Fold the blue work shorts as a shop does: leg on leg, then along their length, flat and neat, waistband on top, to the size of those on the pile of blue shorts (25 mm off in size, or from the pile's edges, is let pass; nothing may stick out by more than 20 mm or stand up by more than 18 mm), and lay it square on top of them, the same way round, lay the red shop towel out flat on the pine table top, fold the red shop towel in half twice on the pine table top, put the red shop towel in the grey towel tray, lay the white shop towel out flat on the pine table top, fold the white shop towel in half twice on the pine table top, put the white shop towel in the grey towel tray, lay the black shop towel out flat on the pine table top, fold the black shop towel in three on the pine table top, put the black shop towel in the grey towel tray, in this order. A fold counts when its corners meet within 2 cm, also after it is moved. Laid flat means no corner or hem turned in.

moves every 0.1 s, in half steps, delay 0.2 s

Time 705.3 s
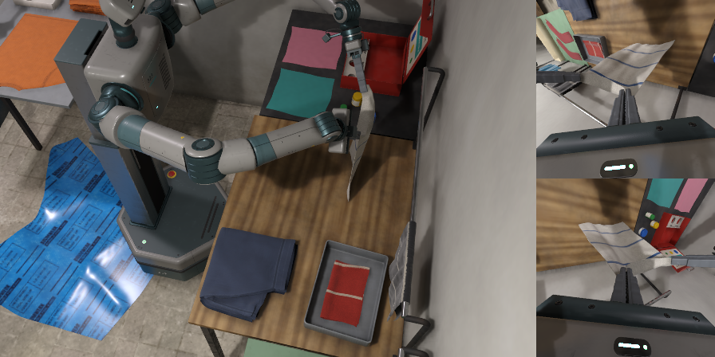C557 R569820495544575549510442581002e461759429 L579819541524574437518560578002e505769645

R435544513501500508500 L435544515501500508500
R435544513501500508500 L435542513503500508500
R435544513501500508500e488504484 L437544515503500508500
R437544513501500508500e488502486 L437546511501500508500
R437546513501498508500e490504487 L437546513501500508500
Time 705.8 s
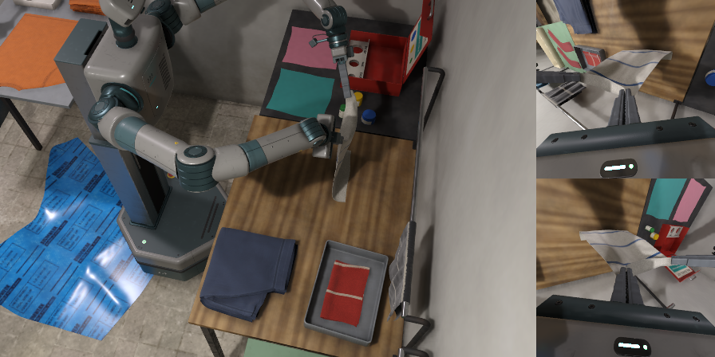C557 R558828498541577549513442580002e456759423 L568828543520576438516560579002e502769653

R439546513503498508500e490508485 L437546513
R439546513e490508485 L439546513501502506500
R439546513503500506500 L439546513501502506500
R437546513503500506500 L439546513501500508500
R437548513503500508500 L439546513501500508500
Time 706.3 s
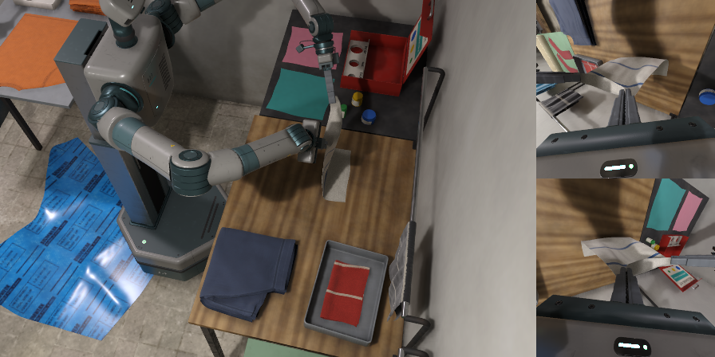C557 R546838500537578551516441579002e453759420 L555838546517577438513560579002e499772659

R439548513 L439548513
R439548513501500506500 L439548511499500506500e492514517
R439548513501500506500e496518488 L439548513501500506500
R439546515503498506500e496534482 L439546513501502506500
R439548513503498506500e492546475 L439546513501502506500
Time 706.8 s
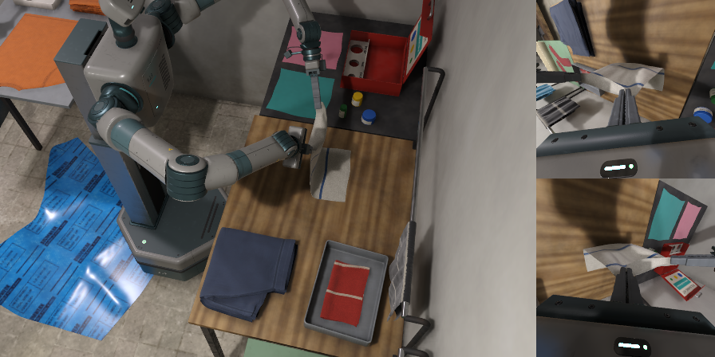C557 R533848503534579552518441578002e451760417 L543848549513578439510561579002e497774664

R441548512503500506500e492552475 L441550512501502506500
R441548510e490550475 L441550512499500506500
R441548512503500504500 L441548512
R441548514e491546479 L441548512
R441548514e494546483 L441548512498500502500
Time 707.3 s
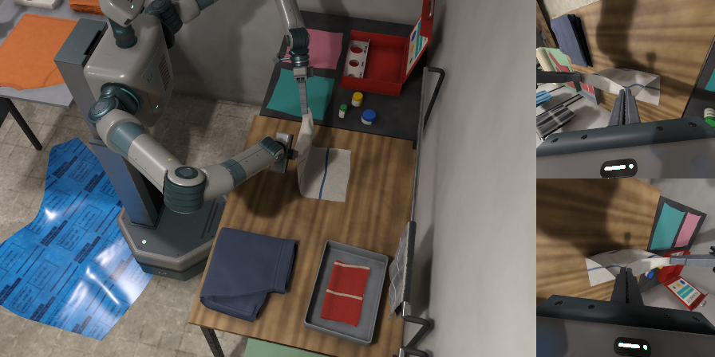C557 R522859505531579553520440578002e449768413 L532859551510578438508561579002e495777668

R441548514502500502500e491550481 L441550512
R441550512502500502500e489560479 L443550512
R441550512503500504500e489562481 L443550510501500504500
R441550512e490558483 L443548510
R443550512502500502500e490552485 L441550512499500504500
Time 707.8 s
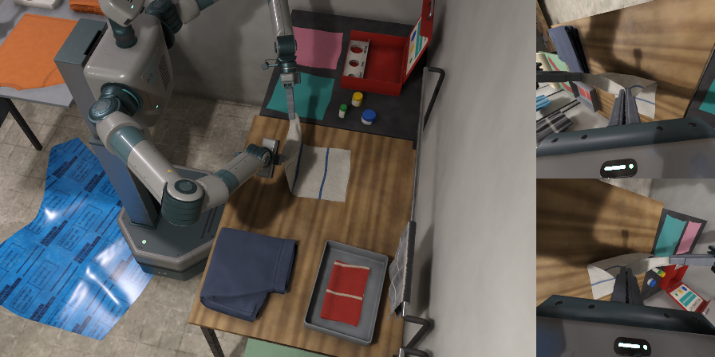C557 R510869508530579554521439577002e446779408 L520869554509578438507562578002e494782671

R443550512502500502500e490550487 L443550512
R443550514504500501500e490550489 L441550512498502502500
R443550512e488554490 L443550512498502502500
R443550512504498501500 L443550512499500504500
R443550512 L445552512
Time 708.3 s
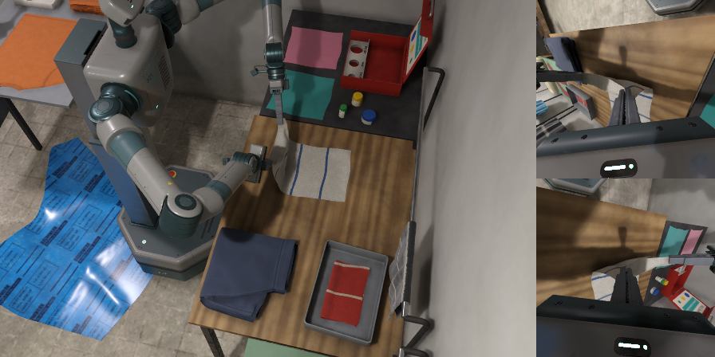C557 R499880510529578556522438575002e444789405 L509880556507577437507562578002e492790674

R445550512504498501500 L445550510496500503500
R445552512504500501500 L445552512
R445552512506500501500 L445552512494500501500
R445552512 L445552512494500501500
R445552510506500499500 L447552511494500503500
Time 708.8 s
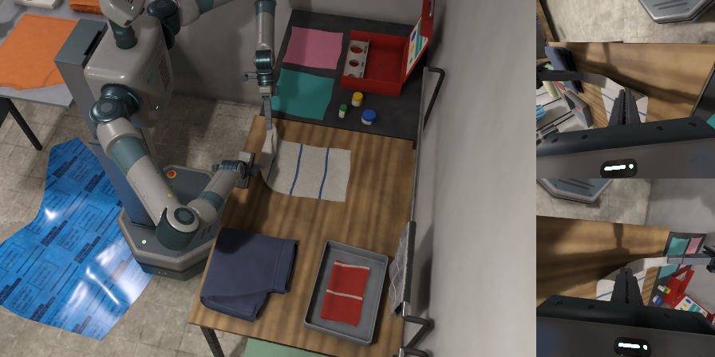C557 R488891513528577558522436574002e439803403 L498891559506576436505564577002e488802678

R445552510506500499500 L445552514494500503500
R445550510508500501500 L445550514494502503500
R445548510 L445548514494500503500
R453538509506500501500 L453540513494500503500
R463528507506500499500 L463528509
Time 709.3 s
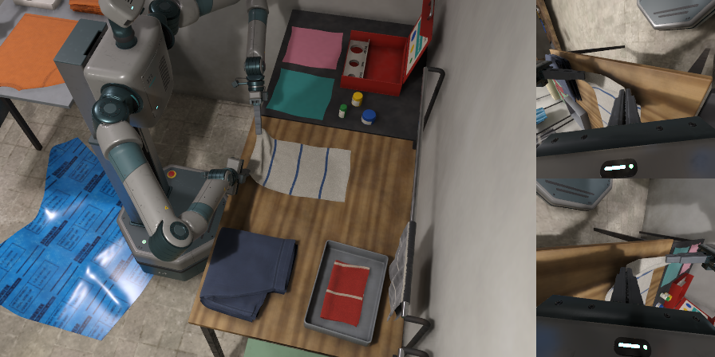C557 R477902514528574561522433571002e432816401 L487902561504574432504567574002e482814683

R476516503 L477516505
L488506502498500500500
hold
hold
hold
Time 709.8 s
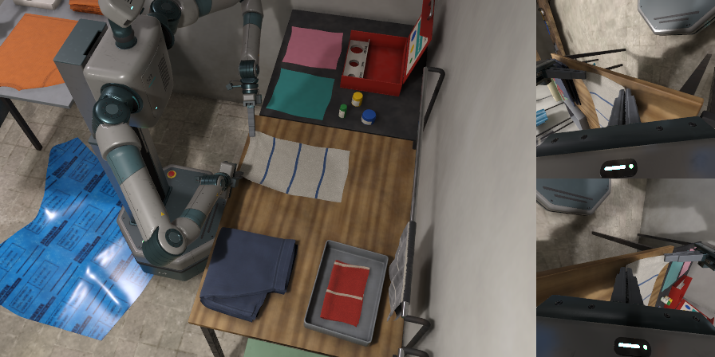C557 R472906515528572563522431569002e427821400 L482906562504572431504569572002e478818684

hold
hold
hold
L498500500
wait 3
R498498500500500500507 L498498498500500500507
R498496500500500500514 L498496498500500500514
L500494500
R498494500 L500494500
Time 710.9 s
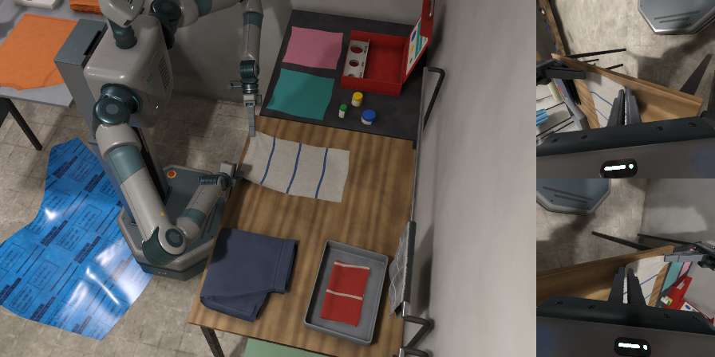C557 R472906515528572563522431569016e428821400 L482906562504572431504569572016e479818684

hold
hold
hold
R495492497 L497492506
R492484489 L496484513
R489474481 L495474523
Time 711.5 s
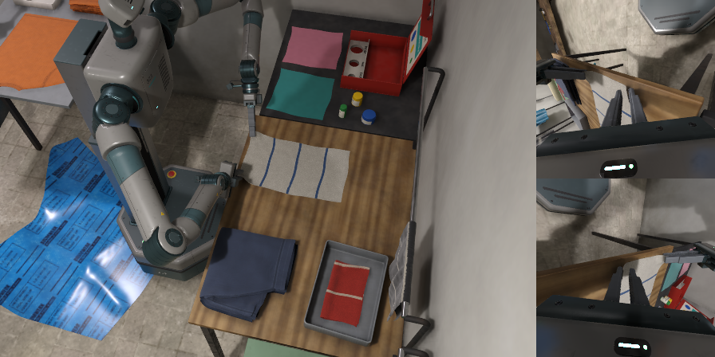C557 R472905515528572563522431569016e427821400 L483905562504572431504569572016e479817685

R486468474 L496468529
R486466470 L497464533
R486464470 L497464533
R486470476 L496470527
R489476481 L497476521
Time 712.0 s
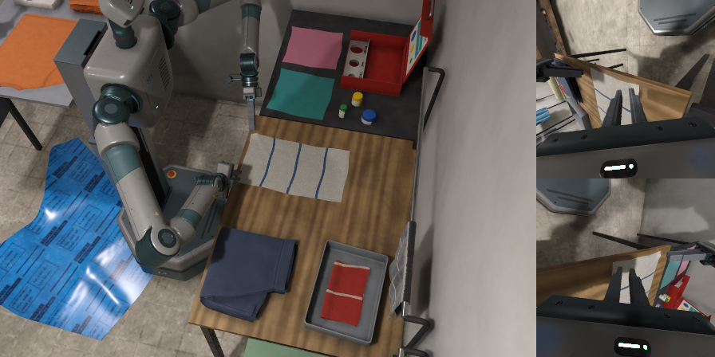C557 R470899510528572563522431569016e423814396 L482899568504572431504569572016e475810690

R492484489
L499492506
hold
hold
hold
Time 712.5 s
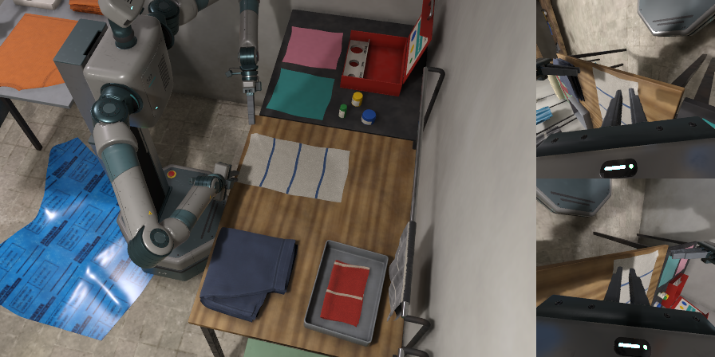C557 R469896507528572563522431569016e421810394 L482896571504572431504569572016e473807692

B496501500
B485503500
B469505501
B454507501
B445509502
B444509502
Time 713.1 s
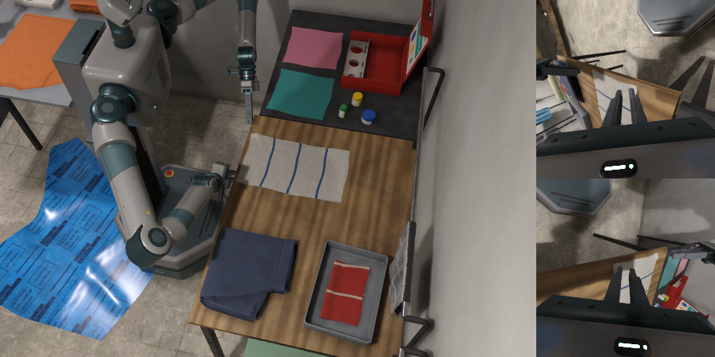C557 R462896510527572563522431569016e411810398 L476896574503572431503569572016e462807696

B450508502
B461506501
B477504500
hold
hold
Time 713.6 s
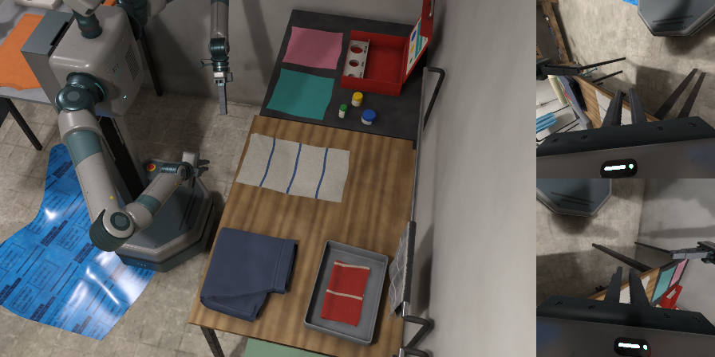C557 R437895521528572563521431570016e390810407 L450896584504572431503569572016e441807705

hold
hold
hold
hold
hold
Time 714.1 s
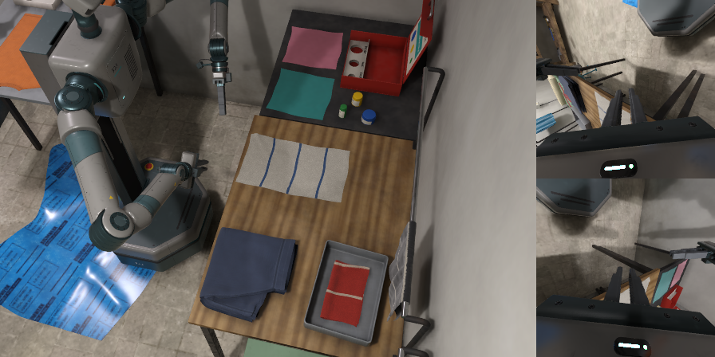C557 R438896521527572563521431569016e390810407 L451896584504572431503569572016e441807705

hold
hold
hold
hold
R500500498502506498503 L500500500498494498503
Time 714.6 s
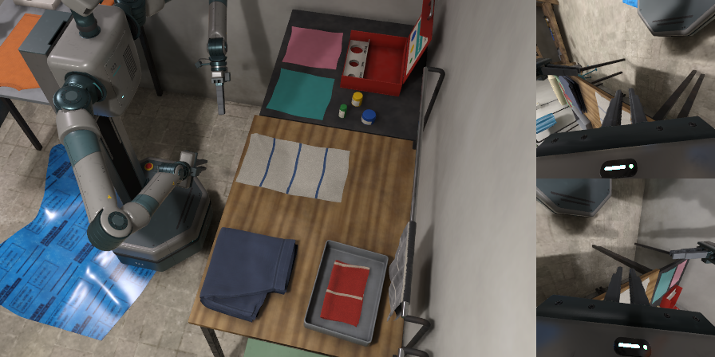C557 R438896521527572563521431569016e390810407 L451896584504572431503569572016e441807705

R503502494504512497506 L504502497496488499506
R505504489507522495500 L508504497492480499500
R508504485509528495504 L511504494490476497504
R508506485511532492500 L514504496488472498500
R510506483511534492505 L514506496488470498505
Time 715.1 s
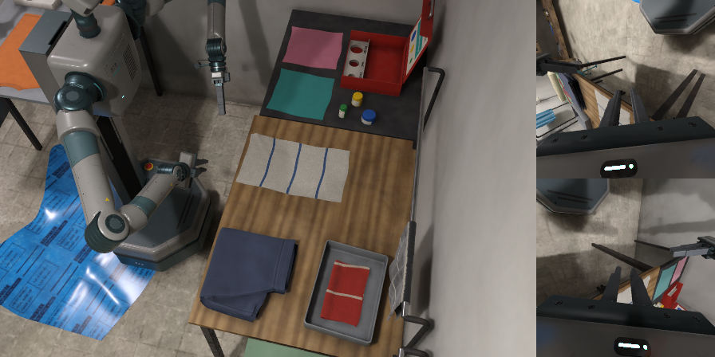C557 R438896520533571563525429566026e383816406 L452897584509570429498571570026e436812707

R510508485511536492500 L514506496488468498500
R512508484511536492504 L513508494487468496504
R512508486509536493500 L515508494487468496500
R512508486509534493504 L515508494487468496504
R513508488511534492500 L515508494488468498500
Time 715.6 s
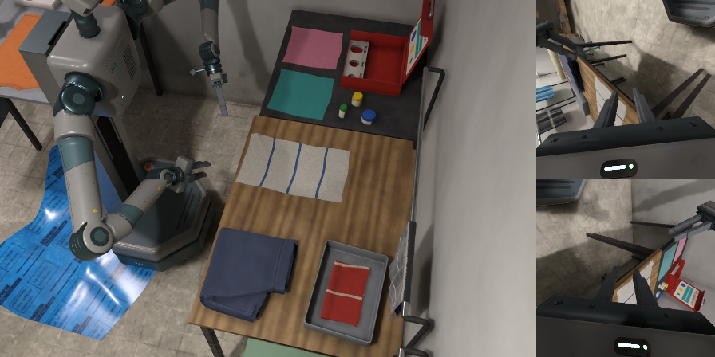C557 R441898517551564558537423553035e369829406 L454898583526564427485577562035e427824710

R513508488511534490504 L513508492488468498504
R511508490511536490500 L513508492488470498500
R511508492511536492504 L513508492487470496504
R511508494511536492500 L513510492487468496500
R513510492511534492505 L513510492487468496505
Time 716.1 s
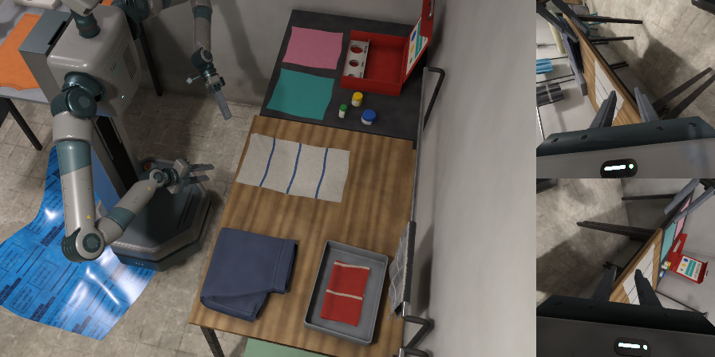C557 R443900514567557548543418537047e359842410 L458900581543557430474582551047e420837709

R513512494511534490500 L513512490487468496500
R516514496509534491505 L513514490487468496505
R518520500509534489500 L516520484487468494500
R522526501508534487506 L517526478487468492506e463586450
R525532505508534485500e477582566 L516530472487468490500
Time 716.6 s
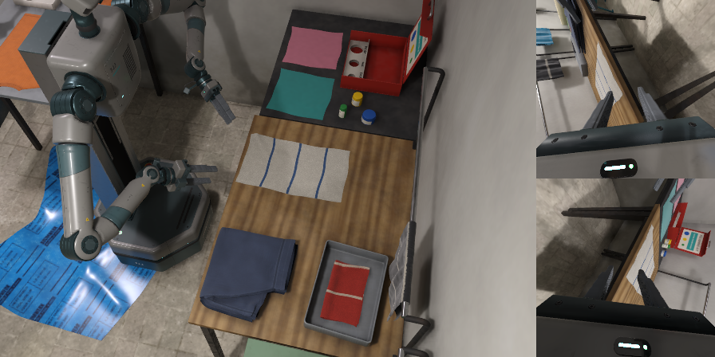C557 R447903513580550534546413519057e353855418 L461903579559549436466587536057e412851703

R525534509508532483505 L516534470488468487505
R525532509508532483500 L514534470486468488500
R523532509508532483506 L516532470486466488506
R523528509508534485500 L516528472487466490500
R527524506506532485500 L521524475487468490500
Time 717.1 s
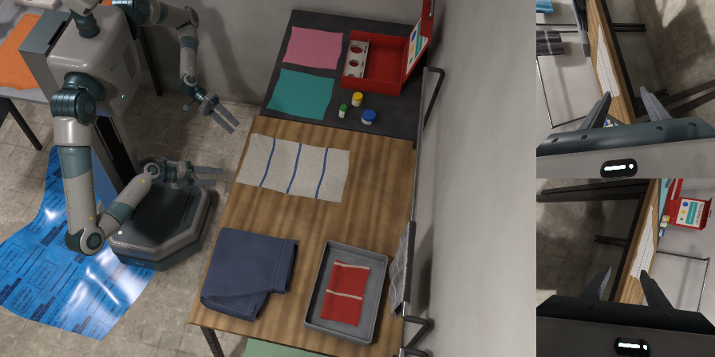C557 R452910514591539517539408504074e348872432 L465910573576539447467592520074e402870690

R540520501505524489500 L534520479491476493500
R554516495503516494500 L550516481495484495500
R567512489501508496500 L564512481e531516462
R571510488 L570510483e544506470
R561506488 L563504486
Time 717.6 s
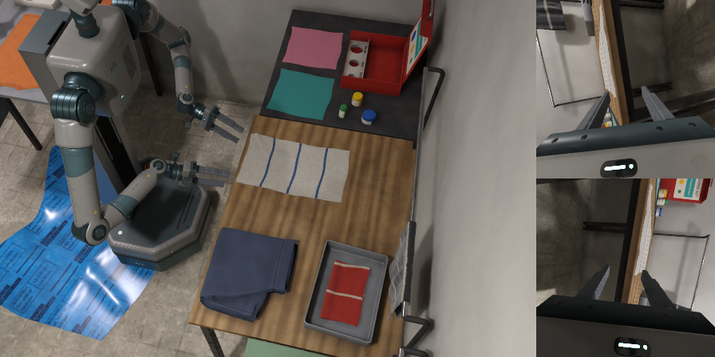C557 R462915514595531501530405494074e349882445 L473915568586531460470595507074e398881677

R545502490 L547502490
R526498495 L527498494
L512498496
hold
hold
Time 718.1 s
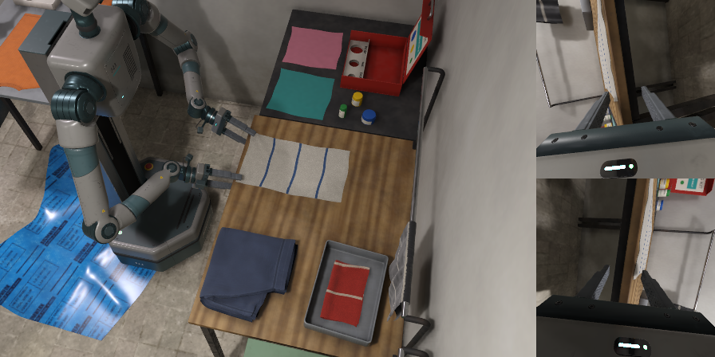C557 R471916512595530500530405494074e355882446 L483916566587531460470595507074e404881674

hold
R498502500 L498502500
R498508500 L498506500
R498514500e504500499 L498512500
R498516500 L498516500
R498514500 L498514500
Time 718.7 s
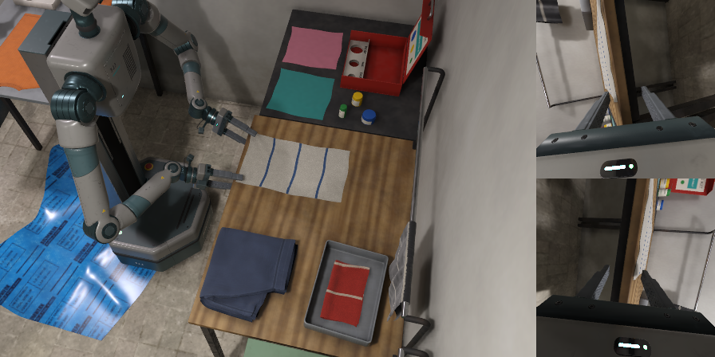C557 R471917512595530500530405494074e355882446 L483917566587531460470595507074e404882674

R498510500 L498512500
hold
hold
hold
hold
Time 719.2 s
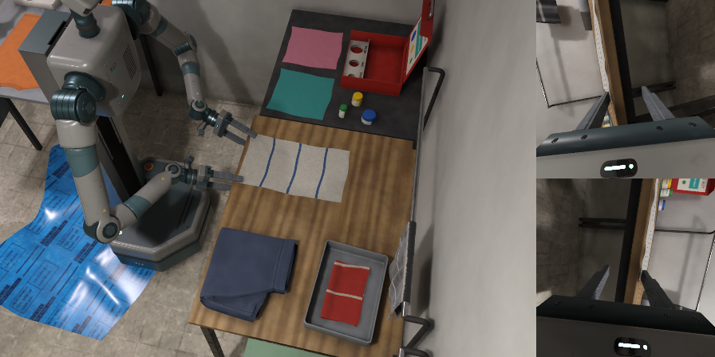C557 R471919512595530500530405494074e355882447 L483919566587530460470595507074e403882673

hold
R500500500
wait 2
R496500501 L494502503
R490500501 L488502504
R484500504 L482502504
R478500505 L476500505
R474500505 L473500506
R473500506 L473502506
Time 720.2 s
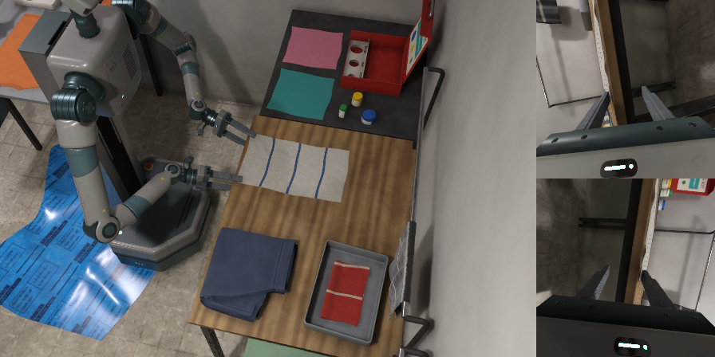C557 R470919513595530500530405494075e354883447 L481919566587530460470595507074e402882674

R473500506 L473502506
R474500505 L474502505
R478500505 L476502505
R484500504 L480502505
R490500503
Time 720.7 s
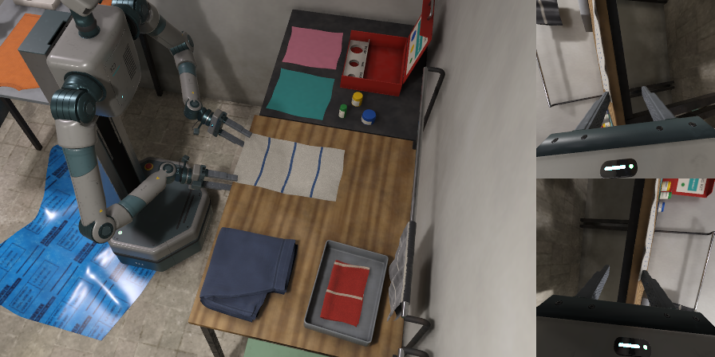C557 R465919514595530500530405494075e350883447 L477919567587530460470595507074e399882675

hold
hold
hold
R498492502500500500500 L498492500498500500500
R498484500499500496500 L498484500497500496500e506496503
R500476500498500488500 L498476500496500488500
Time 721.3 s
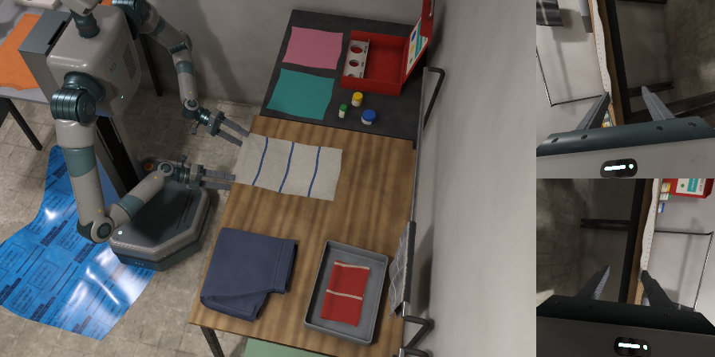C557 R464919514595530500530405494074e350883447 L475919567587530460470595507074e398882675

R500470500495500478497 L500472500495500478497
R500472500494500473497 L500472502494500473497
R500472500494500469495e490508513 L500472500494500469495
R498476500494500467500 L498476500494500467500
R496478503493500465495 L496480501493500465495
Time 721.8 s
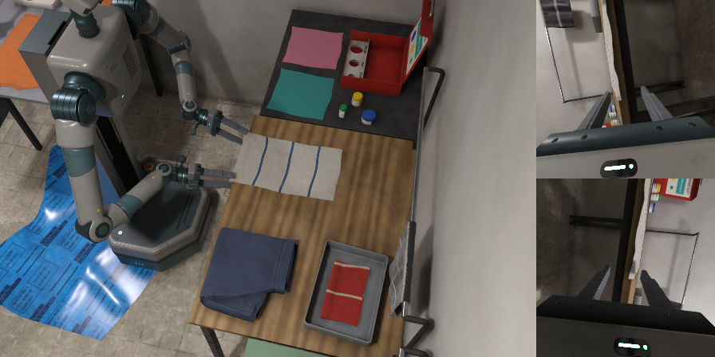C557 R464914514599517499517401497066e347884448 L475914568590516459484599504066e396883675

R492482503491500465500 L494482501493500465500
R490482503491500465497 L490482501491500465497
R490486503494500471500 L490486501492500471500
R492488503495500478500 L490488501495500478500
R494492501498500486500 L494492501498500486500
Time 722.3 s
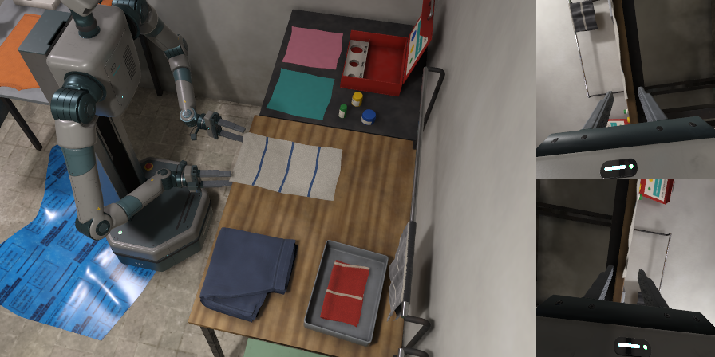C557 R463910514600492499492400502058e346886452 L474910568591492459508600498058e393885672

hold
L498498500
hold
hold
R500498500500500500492 L500498500500500500492
